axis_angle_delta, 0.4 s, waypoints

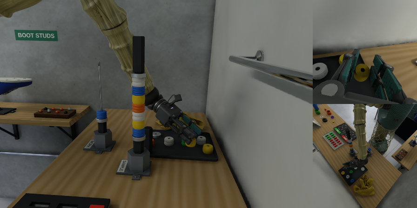R 850 -560 84, 23 -85 -48, -96 -27 0, 36. Base. Camera 302 -1048 404, 59 76 -28, 79 -61 2

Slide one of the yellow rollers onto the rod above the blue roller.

position: -6.2 6.5 13.5; rotation: -0.09 -0.03 1.00 3.9; gripper: 2.6
base: 0.0 0.0 0.0
